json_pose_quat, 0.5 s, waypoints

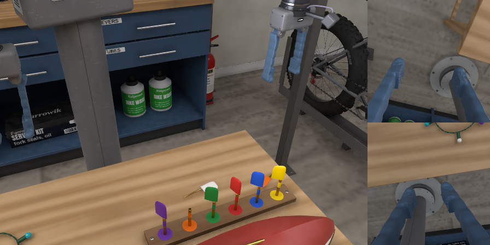R 440 -300 166, 0 0 -100, -24 -97 0, 40. L 559 323 158, -1 0 -100, -10 -100 0, 77. Camera 1018 -319 532, -66 48 -58, 59 81 0
{"right": {"position": [0.440, -0.300, 0.166], "rotation": [0.001, -0.993, 0.120, -0.001], "gripper": 0.040}, "left": {"position": [0.559, 0.323, 0.158], "rotation": [0.002, 0.999, -0.050, -0.004], "gripper": 0.077}}

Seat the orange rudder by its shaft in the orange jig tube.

{"right": {"rotation": [0.002, -0.993, 0.120, -0.001]}, "left": {"position": [0.639, 0.235, 0.094], "rotation": [0.000, 0.947, -0.321, -0.002], "gripper": 0.006}}
